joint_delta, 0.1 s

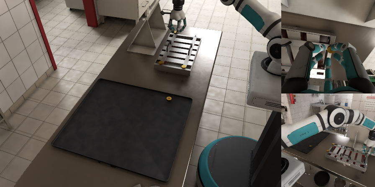R joints 37 63 50 0 67 97, 641 -431 80, 0 0 -100, -69 -72 0, 34, tips 0 -25 147, 24 -8 147, 15 20 146, -15 20 146, -24 -8 147. Torso joints 742. Base. Camera 296 1046 933, 28 -66 -69, -93 -36 -4

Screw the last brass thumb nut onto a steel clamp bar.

R488426623500451437501t500500500i499501500m500500500r499500500l500500500 B500500500
